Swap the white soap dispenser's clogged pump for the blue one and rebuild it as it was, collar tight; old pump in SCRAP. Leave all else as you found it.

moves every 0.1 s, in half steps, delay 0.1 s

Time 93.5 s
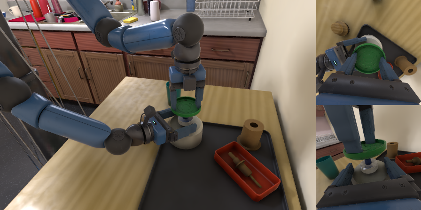C537 R517606371587510548548500412090e396567359 L516594370499600501600501510066e456548420

L506516499
L506518499
L506520499
hold
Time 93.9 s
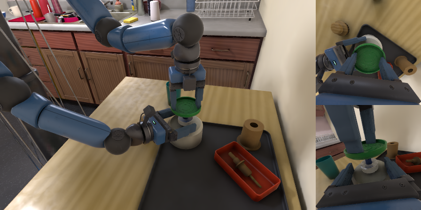C537 R517606372587510548548500412090e396567359 L516594370500600500600500510066e457547420

L506516499
L506512499
L506510497
L506508497
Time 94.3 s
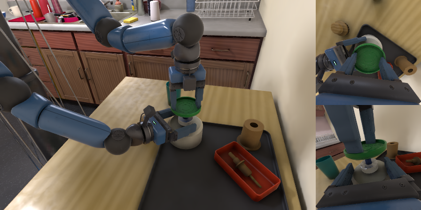C537 R517606371587510548548500412090e396567359 L516594370500600500600500510066e456548420

hold
hold
L506508499500500500490
hold
hold
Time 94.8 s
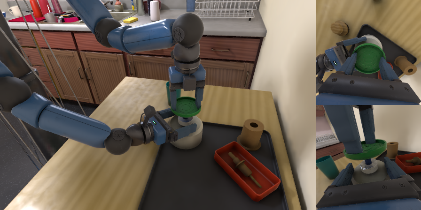C537 R517606371587510548548500412090e396567359 L516594370500600500600500510066e456548420

hold
L506506497500500502497
hold
hold
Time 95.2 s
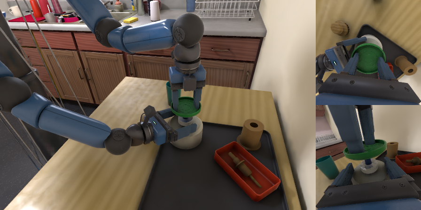C537 R517606371587510548548500412090e396567359 L516594370499600500600501510054e456548420

hold
R498522498 L504482499
R497512496 L498460500498496498504
R497504496 L479460507491488491500
R498496498 L454472519484480484500
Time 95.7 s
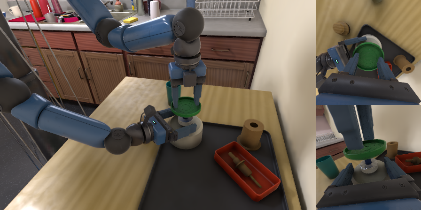C537 R517606371587512548548500412090e394568359 L516588370501600498599499512055e454551422

R492490497 L437478527477474481500
R481486493498500502500 L426478531469470478500
R470490486 L418482534464466477500
R459494480498500502500 L416490534463466479500
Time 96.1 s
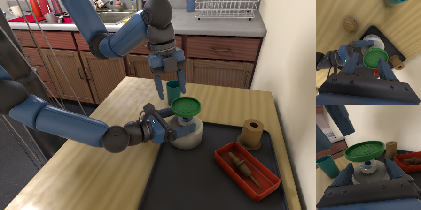C537 R515604369587515548548500412090e389570359 L502583376519596481593489534058e435568436

R454496476499500504500 L420506532459466482500
R458496476 L429534526457468484500
R467498482498500502500 L443562522460472486500
R482500490 L460584518464476489500
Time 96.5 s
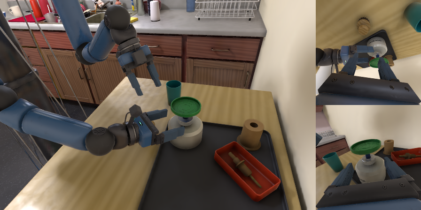C537 R505603364586517548548500412090e380574360 L485587383539583460580491559058e409578458

L475588512471482492500
L485574506479488495500
L490552503487494496500
L496526501493498497500
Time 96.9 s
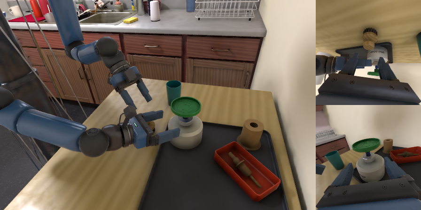C537 R504603364586518547548500412090e379574360 L480604385549572450572499570058e396577471

hold
L500500500
hold
hold
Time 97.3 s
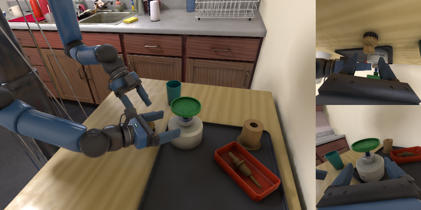C537 R504603364586518547548500412090e379574360 L480606385550570449572500570058e396577472

hold
L498498500
L496498503
L496498503
hold
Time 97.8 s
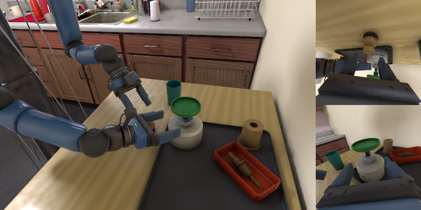C537 R504603364586518547548500412090e379574360 L479606385550571449572500570058e396577472

hold
hold
L507518493
L512534486
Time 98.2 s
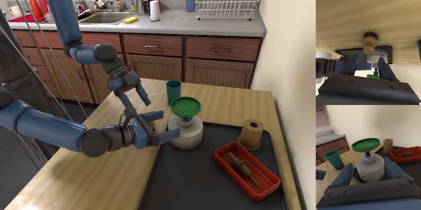C537 R504603364586518547548500412090e379574360 L479606385550571449572500570058e396577472

L516536484
L514534484
L512528486
L510520488
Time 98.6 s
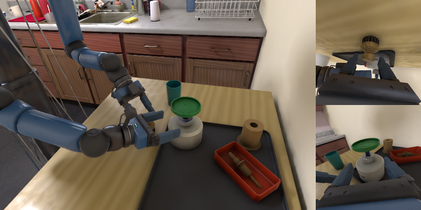C537 R504604364586518547548500412090e379574360 L483615381550571449572500570058e399577469

L505512495
L502506498
hold
hold
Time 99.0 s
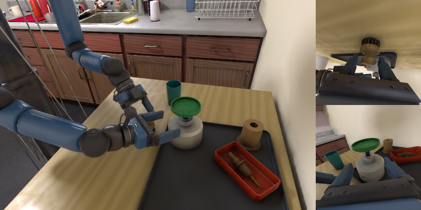C537 R504603364586518547548500412090e379574360 L484617380550571449572500570058e400578468

L500498500500500500471
hold
hold
hold
hold
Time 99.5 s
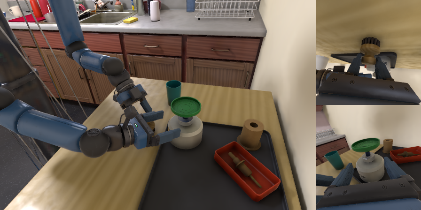C537 R504603364586518547548500412090e379574360 L484616380550571449572500570038e400578468

hold
hold
L498500500500500500490
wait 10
L498474502
L500446502
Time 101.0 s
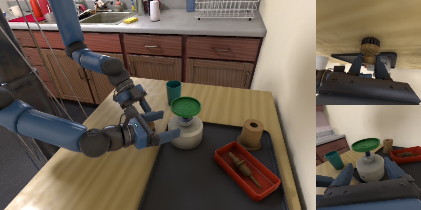C537 R504604364586518547548500412090e379574360 L483614381550571449572500570037e399578468

L502420500500498500500
L502404498500496500500
L502396498
L504394499500498500500
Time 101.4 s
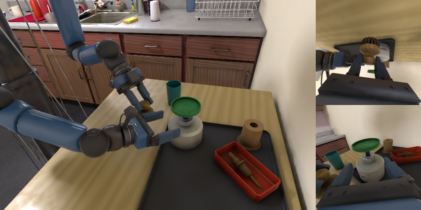C537 R504603364586518547548500412090e380574360 L484594381550571450570500571037e402578465

L510392497500496500500
L519398493500496500500
L546418483500494500500
L573444475500494500500
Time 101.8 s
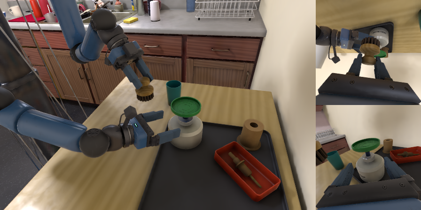C537 R504603364586518547548500412090e379574360 L489573379552571452568500573037e413577454

L593478469500494500500
L598506466500494500500
L595518468500494500500
L581520474500494498500
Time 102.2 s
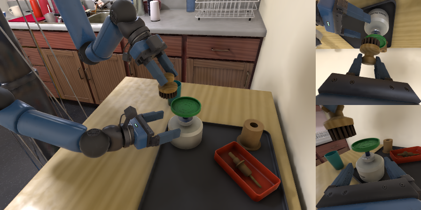C537 R504604364586518547548500412090e379574360 L510572372553571455565500576037e427573443

L554524482
L527526492
L508518499
hold
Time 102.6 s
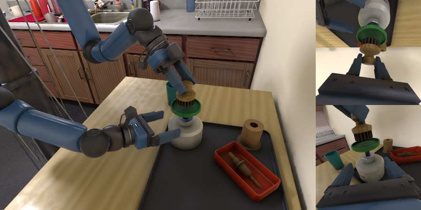C537 R504604364586518547548500412090e379574360 L518577369555571455563500577037e431571441

L498500500
hold
L500502498
L500510498
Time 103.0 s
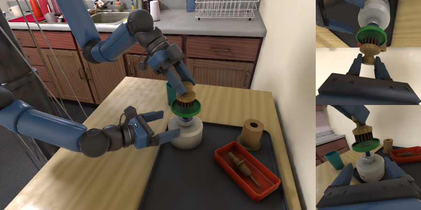C537 R504604364586518547548500412090e379574360 L518577369555571455563500577037e431571441

L500520500500498502500
L498520500
L498516500500500500500
L500510500
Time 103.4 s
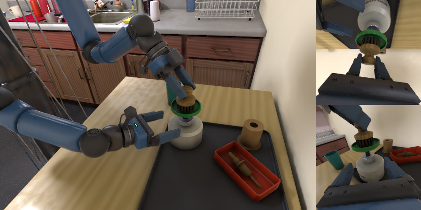C537 R504603364586518547548500412090e380574360 L518581369555571456563500578037e430572442

L500504500500500500521
L500502500500500500500
hold
hold
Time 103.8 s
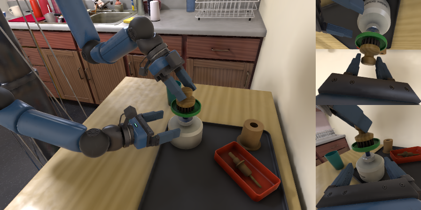C537 R504603364586518547548500412090e379574360 L518582369555571456563500578058e429572442

hold
hold
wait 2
R489492493 L491480507
R478486489 L480462515500500500522
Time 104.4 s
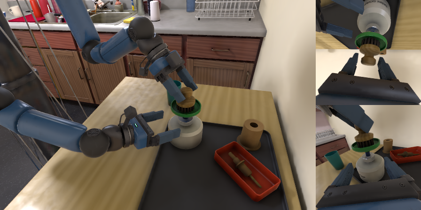C537 R504603364586518548548500412090e379574360 L518581369555571456563500578058e429572442

R474484488 L475450520
R474482488 L473442522
R476484487 L471436524
R480486489 L473436522
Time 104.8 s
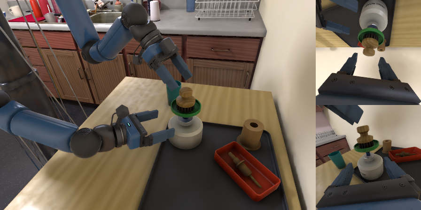C537 R498600361586518547548500412090e373575360 L512570374555571456563500578077e429572443

R480488491 L478444517
R482490490 L486460512
R491492493 L493478507
R496496499
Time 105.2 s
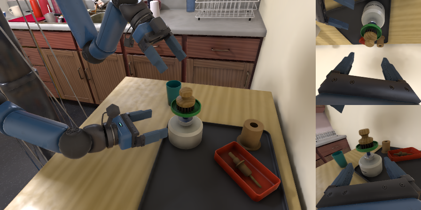C537 R494597358586518547548500412090e370576361 L508559377555571456563500578080e430571441

hold
L500500500
hold
hold
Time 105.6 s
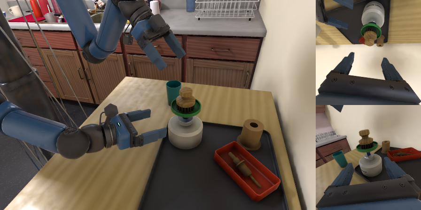C537 R494597358586518547548500412090e370576361 L508559377555571456563500578080e431571441

hold
hold
hold
hold
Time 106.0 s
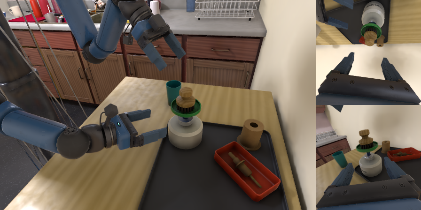C537 R494597358586518547548500412090e370576361 L508559377555571456563500578080e431571441

hold
hold
hold
hold
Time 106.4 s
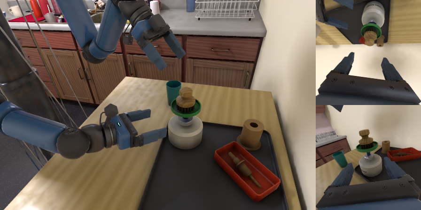C537 R494597358586518547548500412090e370576361 L508559377555571456563500578080e431571441

done
